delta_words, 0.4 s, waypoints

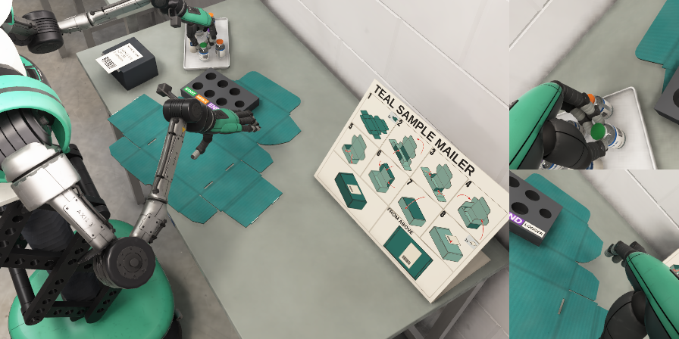R -87 1009 861, 0 100 0, 76 0 65, 96, tips 15 -36 106, 21 130 107, 4 130 108, -12 131 104, -30 123 86. L -166 1069 1301, -1 100 1, -94 0 -34, 13, tips 15 -33 124, 24 -63 125, 6 -59 125, -10 -43 56, -22 -42 51. Base. Camera 1947, -1 79 61, 100 1 0

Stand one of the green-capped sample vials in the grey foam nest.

R down 1 near 1t500500500i500500500m500500500r500499500l499502498 L right 2 up 66 near 4 close 13t502492498i499506498m500502499r500500500l500500500
